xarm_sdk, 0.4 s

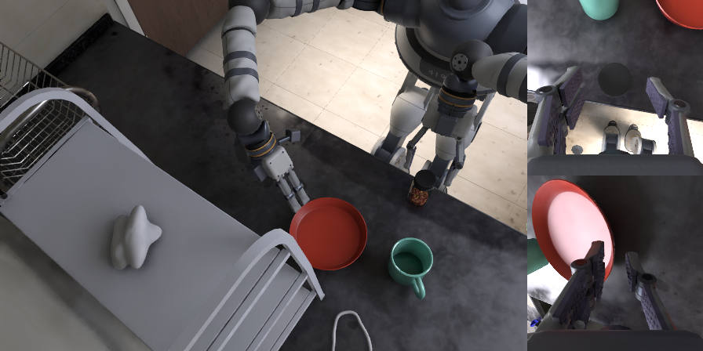R 527 -107 831, 9 48 -87, -16 -86 -49, 24. L 335 105 883, 49 9 -87, 17 -99 -1, 72. Camera 819 188 1709, -30 -38 -87, -60 79 -14
right.set_servo_cartesian([526.7, -107.2, 831.5, -151.0, 0.0, -10.2])
right.set_gripper_position(170)
left.set_servo_cartesian([334.8, 105.0, 883.0, -179.6, -29.7, 9.6])
left.set_gripper_position(510)

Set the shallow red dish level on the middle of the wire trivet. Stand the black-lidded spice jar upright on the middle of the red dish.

right.set_servo_cartesian([512.9, -191.2, 871.5, -151.2, 0.1, -9.9])
right.set_gripper_position(453)
left.set_servo_cartesian([345.7, 106.7, 864.7, -180.0, -29.8, 9.9])
left.set_gripper_position(214)
